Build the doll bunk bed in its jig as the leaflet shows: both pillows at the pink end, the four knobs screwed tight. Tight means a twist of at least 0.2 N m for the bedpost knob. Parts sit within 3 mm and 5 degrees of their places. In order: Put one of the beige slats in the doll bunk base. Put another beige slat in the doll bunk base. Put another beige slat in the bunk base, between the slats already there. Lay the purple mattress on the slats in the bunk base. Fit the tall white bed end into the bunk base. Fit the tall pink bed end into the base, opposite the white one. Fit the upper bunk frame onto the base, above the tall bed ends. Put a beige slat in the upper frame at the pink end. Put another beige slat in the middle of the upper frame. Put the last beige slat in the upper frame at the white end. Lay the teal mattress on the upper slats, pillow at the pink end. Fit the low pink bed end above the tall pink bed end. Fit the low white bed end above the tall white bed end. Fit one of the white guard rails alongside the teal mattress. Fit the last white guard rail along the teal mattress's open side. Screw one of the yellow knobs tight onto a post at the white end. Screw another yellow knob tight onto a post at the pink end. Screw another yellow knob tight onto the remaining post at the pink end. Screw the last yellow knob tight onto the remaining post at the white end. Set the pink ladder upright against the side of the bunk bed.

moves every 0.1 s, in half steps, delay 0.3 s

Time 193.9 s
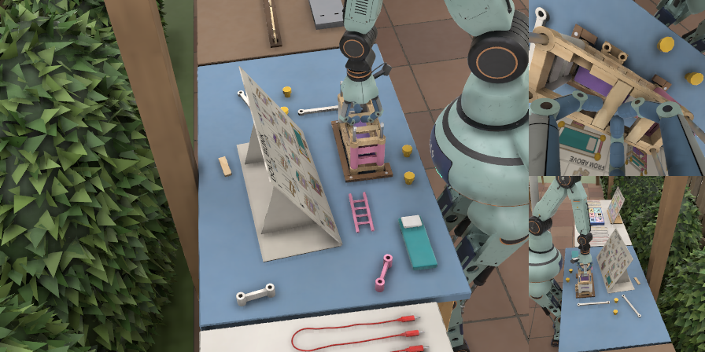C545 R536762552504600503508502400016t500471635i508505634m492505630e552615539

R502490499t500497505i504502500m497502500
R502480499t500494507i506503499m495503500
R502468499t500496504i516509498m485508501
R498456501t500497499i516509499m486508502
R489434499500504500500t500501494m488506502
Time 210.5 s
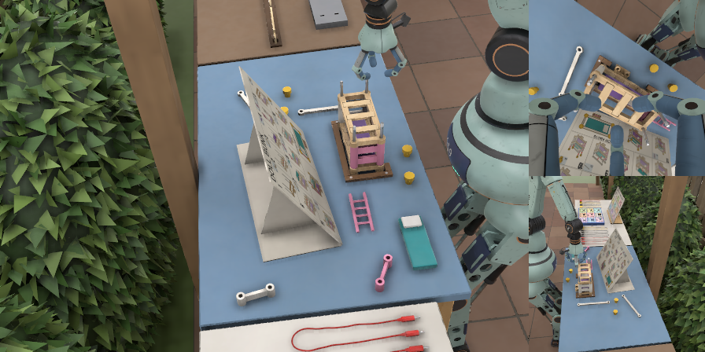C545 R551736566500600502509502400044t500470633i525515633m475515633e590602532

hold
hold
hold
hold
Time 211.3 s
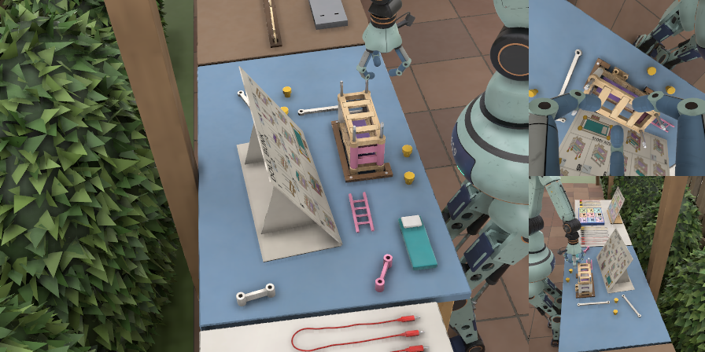C545 R550736565500600502509502400044t500470633i525515633m475515633e590602533

Re523524481
Re529524479
Re531530478
R497498500e533534477
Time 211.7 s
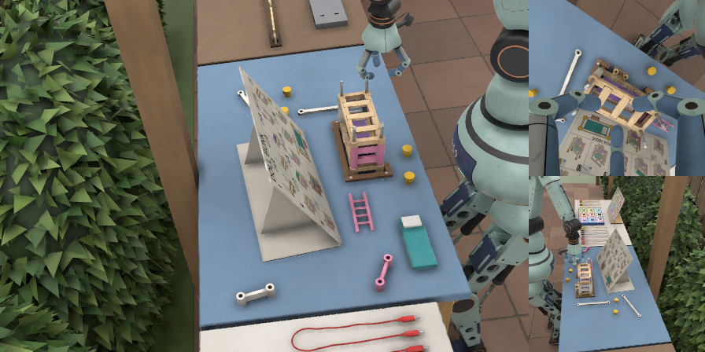C545 R550736566500600502509502400044t500470633i525515633m475515633e593605530

Re533536477
Re531538478
R500500500e528538480
R500500500e525538483
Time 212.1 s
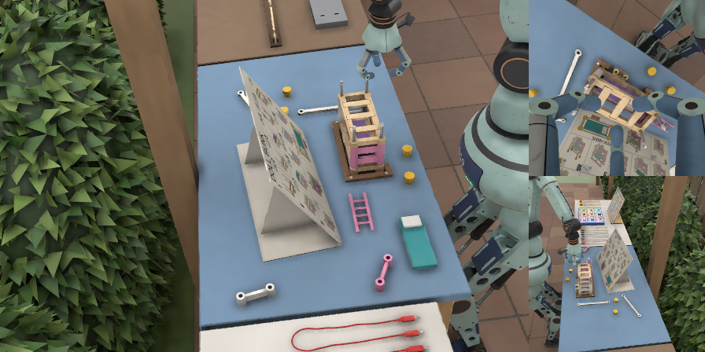C545 R550736566500600502509502400044t500470633i525515633m475515633e599612525

Re523536484
Re519534485
Re516530488
R500502500e513526490
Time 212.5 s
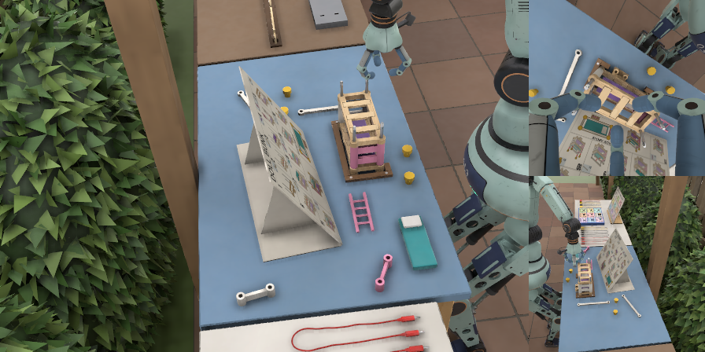C545 R550736565500600502509502400044t500470633i525515633m475515633e605621521

Re509522493
hold
Re503510498
hold
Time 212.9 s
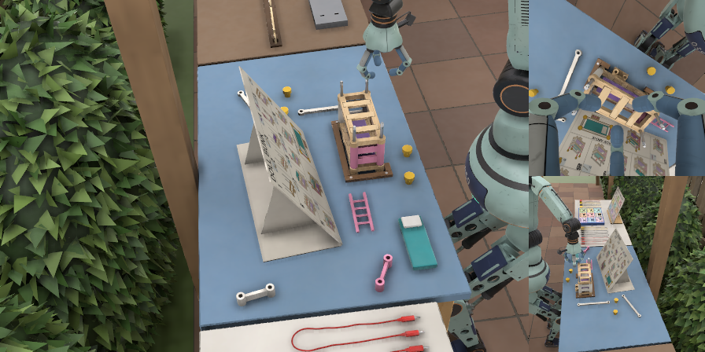C545 R550736565500600502509502400044t500470633i525515633m475515633e608626519

hold
hold
hold
R498492488500498500500t500497502i506503505m494503505
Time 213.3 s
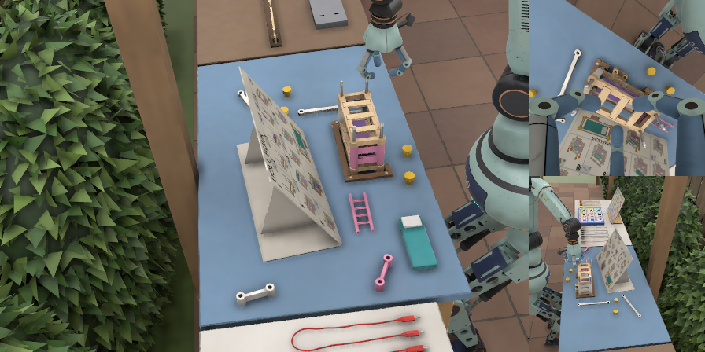C545 R550736565500600502509502400044t500470633i525515633m475515633e609628518

R496484473500492500500t500492509i512507512m488507512
R492490445500480500500t500475513i521512512m479512512
R488504420500468500500m483510508
R485516404497462500500i511506503m488507503
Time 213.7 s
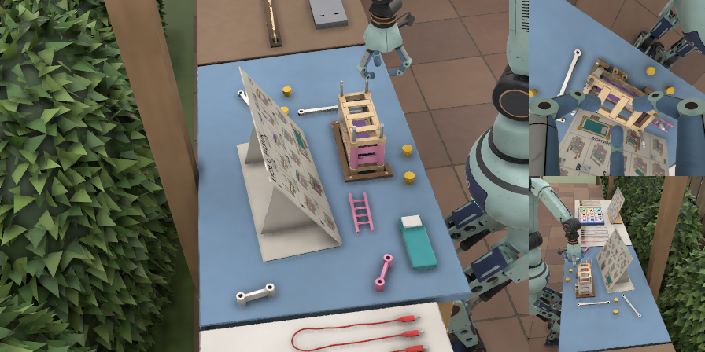C545 R550735565500600502509502400045t500469633i526516634m474515634e610627518

R484524400497460500500t500493501m495503501
R485526397497458500500t500498500
R489526396497458500500
R495528397497458500500i501500500
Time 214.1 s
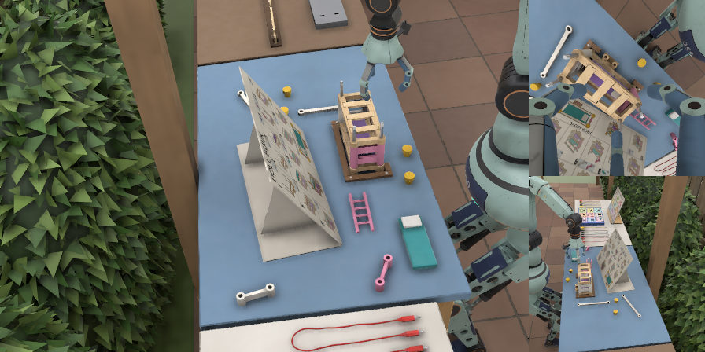C545 R547736546500600502533502406093t500445647i547527646m453527646e616627517

R501530395497458500500
R507528397496458501500
R515528396496458501500
R523528397497458500500
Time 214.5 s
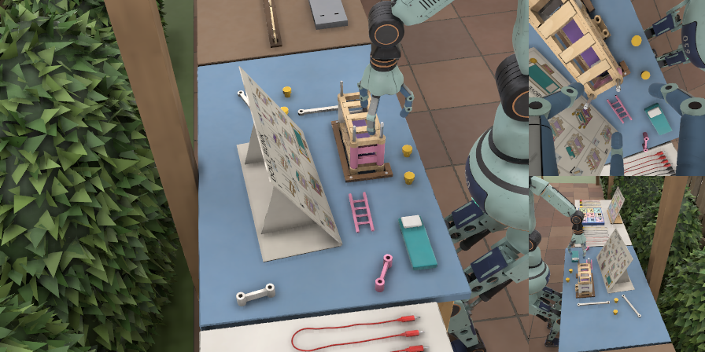C545 R545741527500600502558502418096t500443647i548528646m452528646e615627519

R528528401497460500500
R534528401497458500500
R540528402496458498500
R542534405496458498500
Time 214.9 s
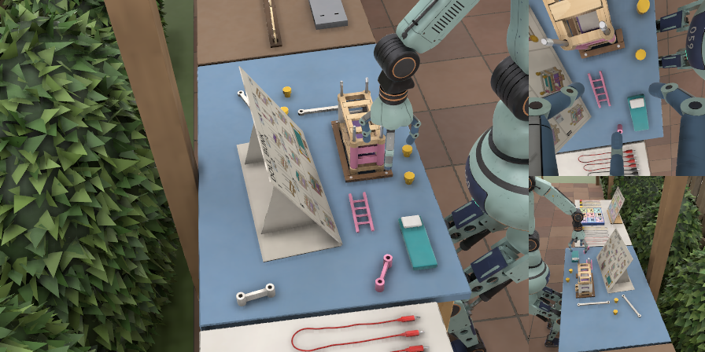C545 R548747503499600502582502443096t500444647i548528646m452528646e610627521

R541540411497458500500
R539554418497458500500
R534568430498460497500
R523580451498462497500
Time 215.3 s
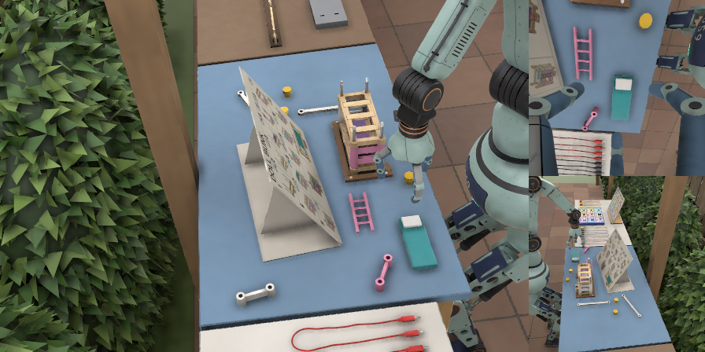C545 R556754482499600501596501471096t500444647i548528646m452528646e603629517

R512584470497466500500
R507568487497476500500
R503544495497488500500
R500522500
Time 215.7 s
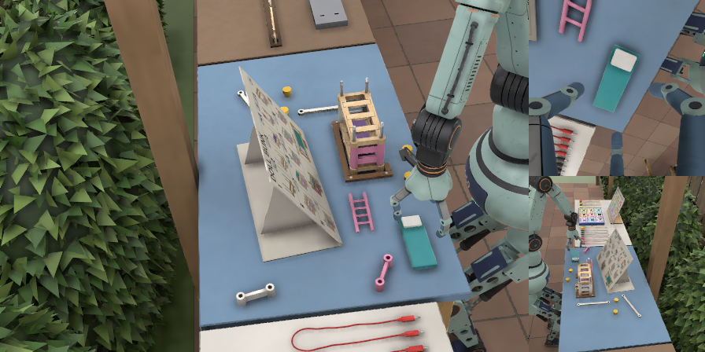C545 R562769469500600501600500500096t500444647i548528646m452528646e590634504

R501508502
R501502502
hold
R500502500
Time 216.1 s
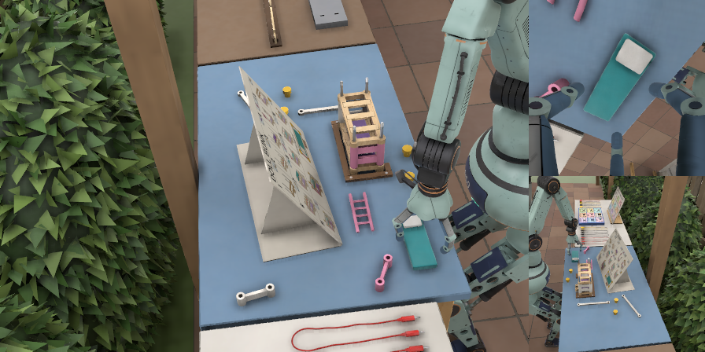C545 R563777468500600500600500508096t500444647i548528646m452528646e586637500

R501512502
R501524502
R501534502
R501538502
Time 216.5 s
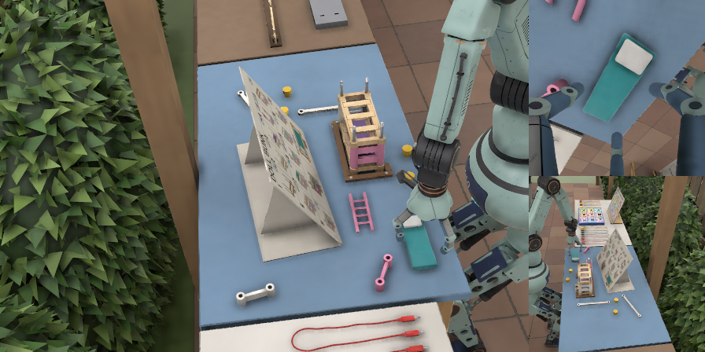C545 R563778468500600499600500508096t500444647i548528646m452528646e585637500

R500532500
R500522500
R500512500
hold
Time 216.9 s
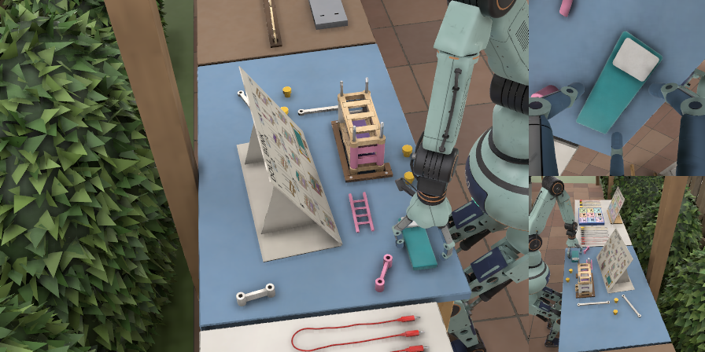C545 R563786468500600500600500508096t500444647i548528646m452528646e580641495

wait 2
Rt500512500i489494499m510494500
hold
Ri490494498m510494498
Rt500504500i496498500m504497500
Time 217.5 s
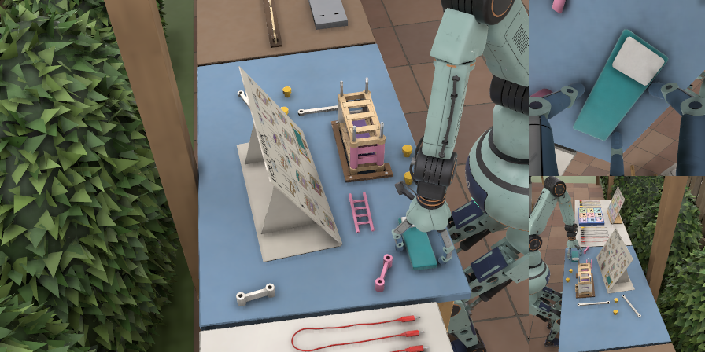C545 R563787468500600499600500508096t500444647i548528646m452528647e579642494

Rt500501500i497498500m501499500
Rt500505499i493495499m505497500
Rt500508499i488493498m510494499
Rt500509499
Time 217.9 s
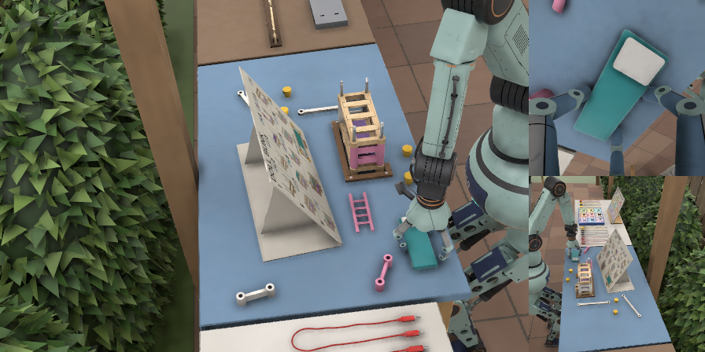C545 R563787468500600499600500508076t500453647i539523645m461523646e579642494

Rt500510498i490492496
Rm505496499
Ri493491497
Rt500509499
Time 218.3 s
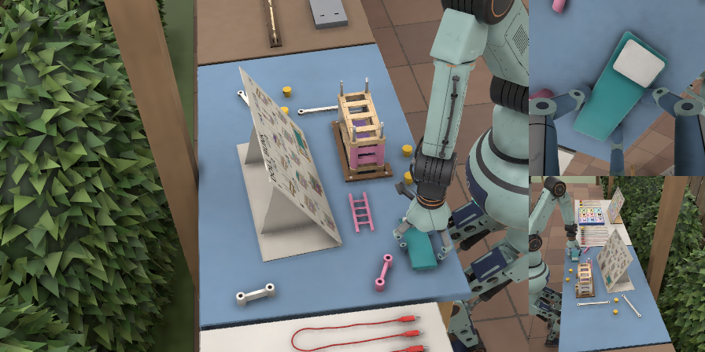C545 R563787468500600499600500508069t500454647i535523645m465521646e579642494

hold
R500496500
R500486500i494490498m504495499
R500474500500508500500
R500460500500522500500
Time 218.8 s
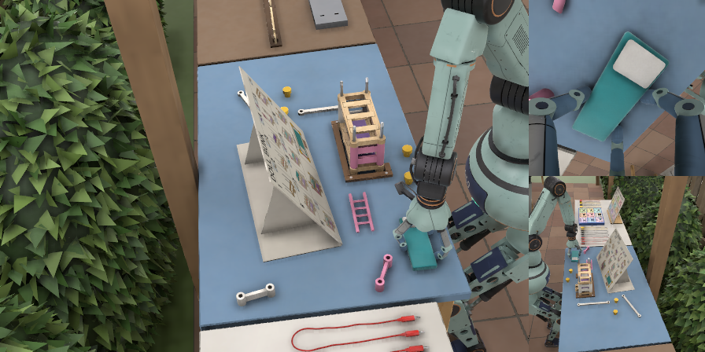C545 R563787468500600499600500508069t500454647i535522644m466521646e579642494

R498446507502536499500
R496428514502548499500
R493420526500558500500i494491498m502495499
R487420538500562500500
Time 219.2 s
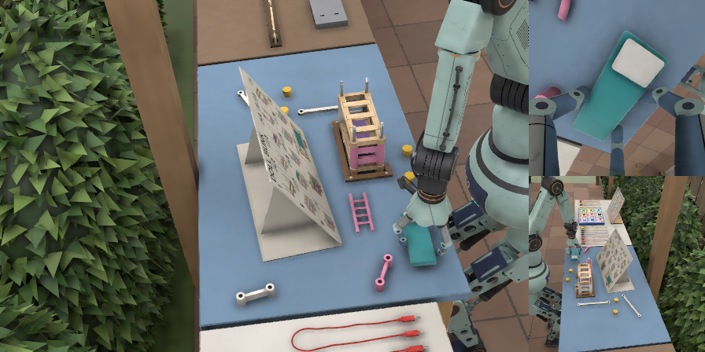C545 R563780468500600500600500497069t500453647i535521644m466520646e585637500

R483428552500562500500
R477438561502560499500
R476448573502562499500
R473458578500562500500
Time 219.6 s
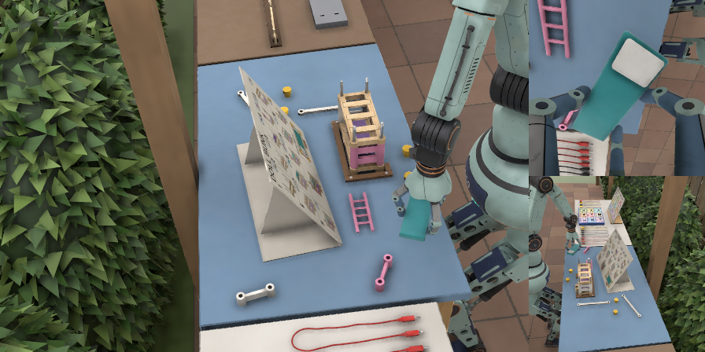C545 R561763475500600499590500456069t500453647i535521644m466520646e599630514

R472462581502562499500
R472466581502562499500
R471466582503562500500
R474466582503562500500
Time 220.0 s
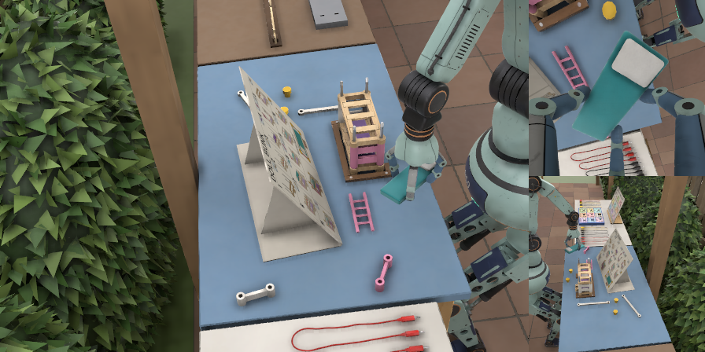C545 R557754489500600499564499423069t500453647i535521644m466520646e608628521

R472466584503562500500i495491498m501495499
R472468584502562499500
R472466584502562499500
R471466582503562500500
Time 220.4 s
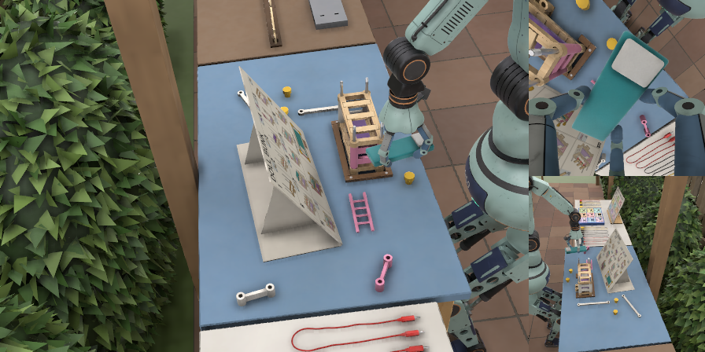C545 R550745508500600499517499402069t500453647i535521644m466520646e617627522

R471466582503562500500
R472468584503562500500
R470468585503562500500
R470472585502562499500
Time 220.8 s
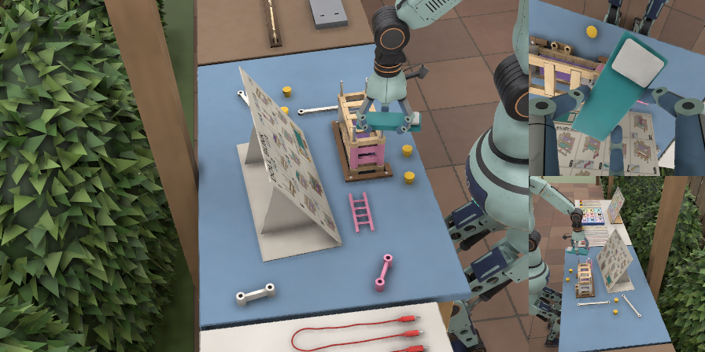C545 R545737525499600499471498404069t500453647i535521644m465519646e617627519

R472486586502562499500
R472508584502562499500
R475536571503562500500
R481564551503562500500
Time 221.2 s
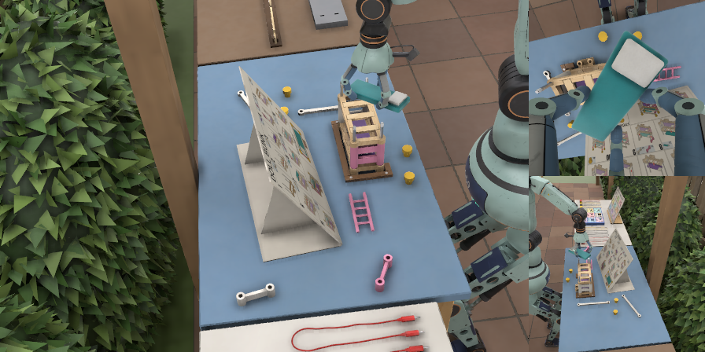C545 R539731543499600499431499427069t500453647i535521644m465519646e610627519

R490578529502560499500
R496580514502556499500
R499568506503542500500
R500548500501522502500
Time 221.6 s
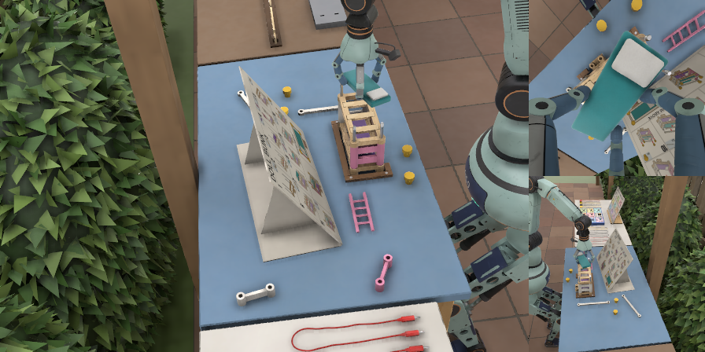C545 R534740557500600499406500466069t500453647i535521644m465519646e598630524

R502530499
R500512500
R500502500500500500500
hold
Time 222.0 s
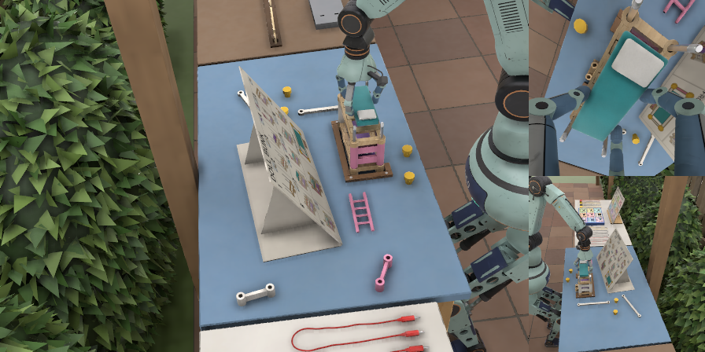C545 R534753558500600500400500492069t500453647i535521644m465519646e591632527

hold
R495508497503498498500
R491518495505496493500
R492518496
R496514498
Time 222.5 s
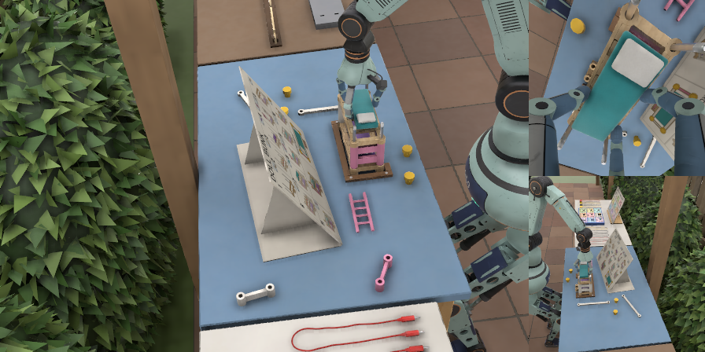C545 R534754558500600500400500492069t500453647i535521644m465519646e590633527

hold
R500502500
hold
hold
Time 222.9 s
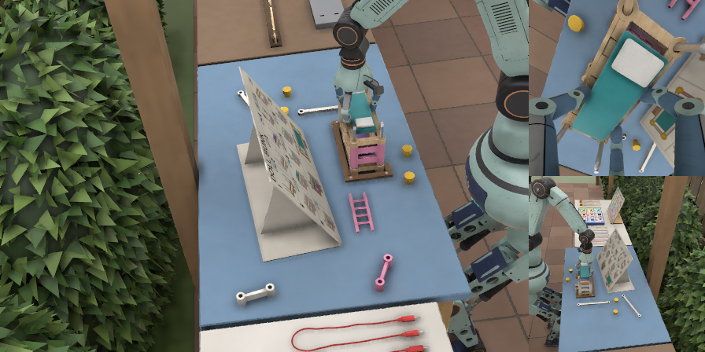C545 R533758557503600502401503490069t500453647i535521644m465519646e587634528

R500500500502500499500t500505499i497496499m501497500
Rt500501500i499500500m501500500
Rt500498500i502501503m498501501
Rt500496500i504502503m496502501
Rt500493500i510505502m490505501
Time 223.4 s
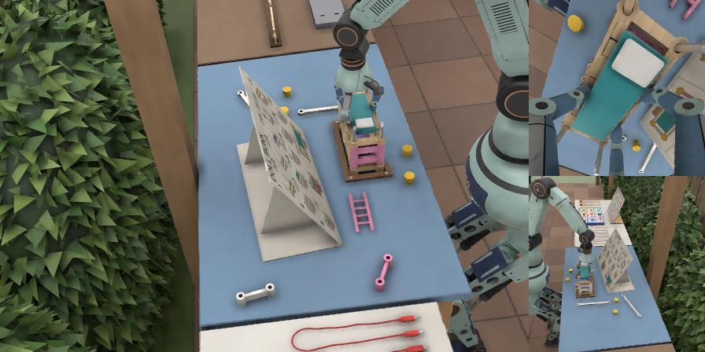C545 R533758557504600503401504490070t500452647i535521644m465519646e587634528

Rt500493500i513506501m491505500
Rt500499500i514507501m493505500
Ri513506501
Ri511505500
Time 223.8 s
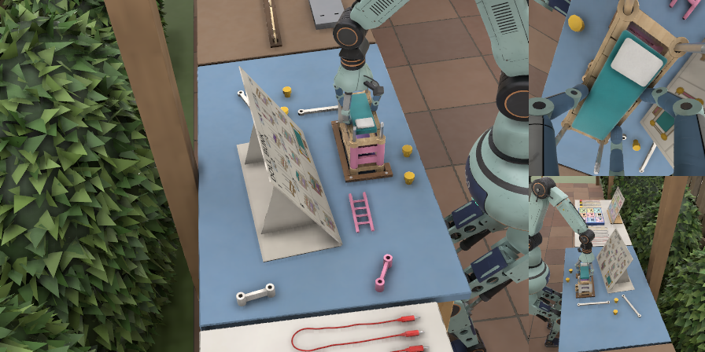C545 R533757557503600503401504490080t500446647i538523646m459523647e587634528

Ri509505500
R500502500i507504500
R500500500
R502488499i502502500
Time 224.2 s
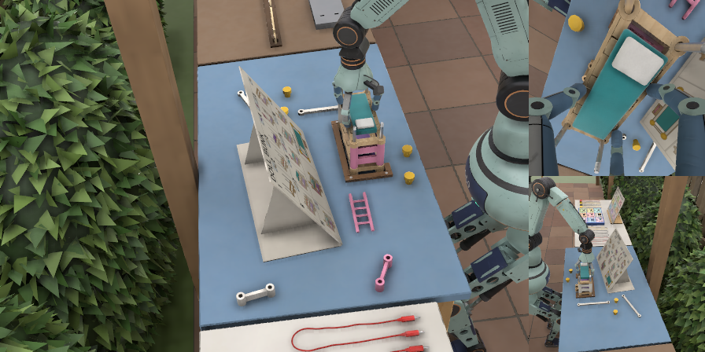C545 R533757557503600502401503490091t500447647i548527647m455526647e587634528

R502472499i499500500
R500450500i495498500
R500430500i494497500
R500428500i495497500
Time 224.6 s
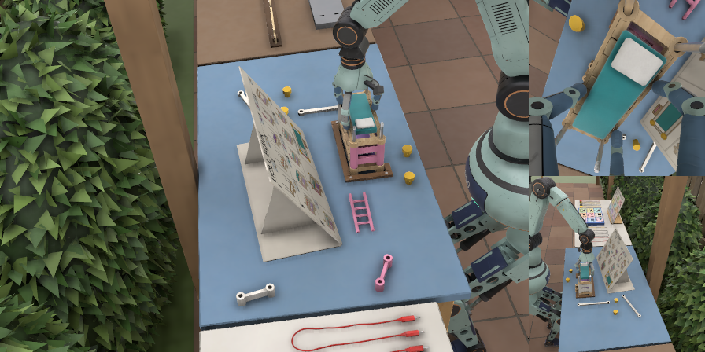C545 R533755557504600503401504490095t500447647i553530647m455526647e589633527

R501444502
R501466502
hold
hold
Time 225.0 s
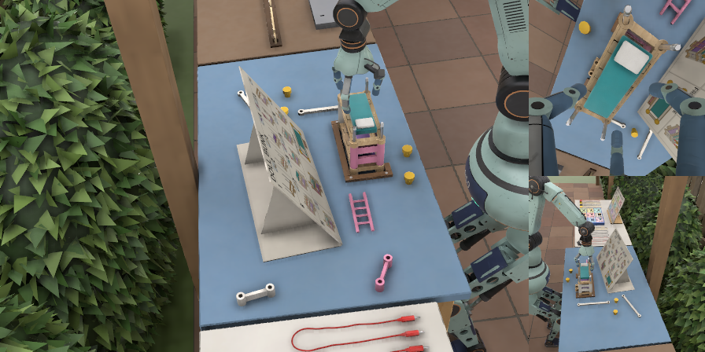C545 R533742557503600503401503490091t500447647i547527647m455526647e597630524

hold
hold
Rm499500500
Rt500496501i503502501m496502501
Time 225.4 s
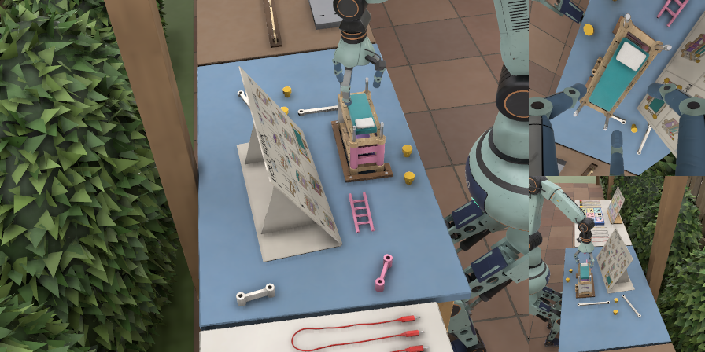C545 R533739557504600503401504490090t500447647i546527647m455526647e598630524

Rt500487502i511507502m488507502
Rt500477501i519511501m481511501
Rt500479500i521512499m481511499
Rt500485498m485509498
Rt500493498
Rt500496499
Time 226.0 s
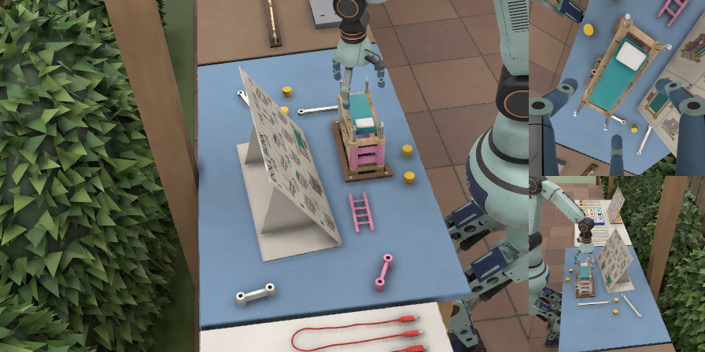C545 R533739557504600503401504490131t500426648i564537648m437536648e598630524

hold
Rt500501500i499499500m501499500
R499492493t500513500i490494500m511494500
R499482480500502500500t500512500
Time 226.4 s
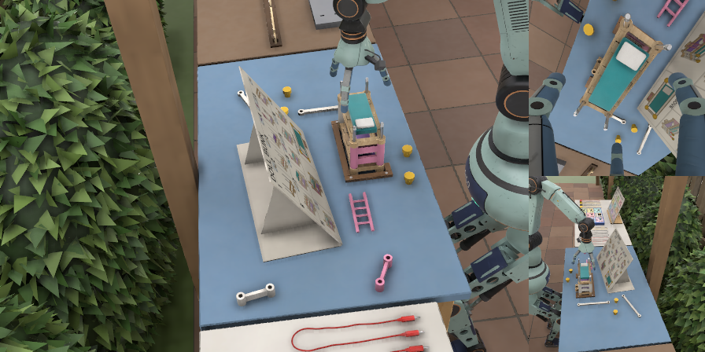C545 R533739557504600503401504490142t500418647i571541647m429541647e598630524

R502484455500506500500t500510499i491495499m509495499
R504496425500510500500t500506499i491495499m509495499
R502506403499512498500t500506500i491495500m509494500
R503512398497512500500t500505500i490494500m510494500
